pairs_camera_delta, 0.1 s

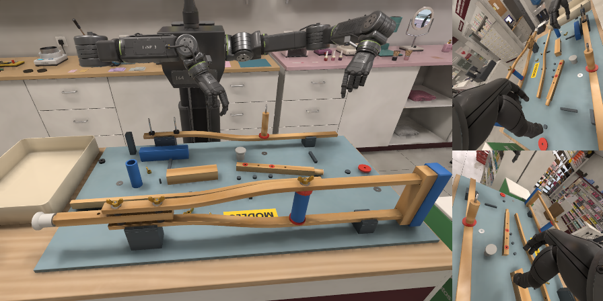R -32 -132 808, 1 83 55, 75 35 -55, 45, tips 12 10 104, 20 68 105, 5 68 105, -8 34 55, -18 33 50. L 382 -186 788, 1 83 55, 65 -42 63, 32, tips 13 -8 105, 13 -69 105, 5 -37 62, -8 -34 55, -18 -33 50. Base. Camera 551, -1 -83 -55

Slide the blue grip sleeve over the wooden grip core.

R: position x=-63 y=+19 z=-26 rotation rx=+0.1 ry=+9.0 rz=+6.4 grip=+1 thumb thumb_x=+0 thumb_y=+0 thumb_z=+0 index index_x=+0 index_y=+0 index_z=+0 middle middle_x=+0 middle_y=+0 middle_z=+0 little little_x=+0 little_y=+0 little_z=+0 | L: position x=+0 y=+0 z=+0 grip=+1 thumb thumb_x=+0 thumb_y=+0 thumb_z=+0 index index_x=+0 index_y=+1 index_z=+0 middle middle_x=+0 middle_y=+0 middle_z=+0 ring ring_x=+0 ring_y=+0 ring_z=+0 little little_x=+0 little_y=+0 little_z=+0 | base forward=+0 left=+0 turn_left=+0.0
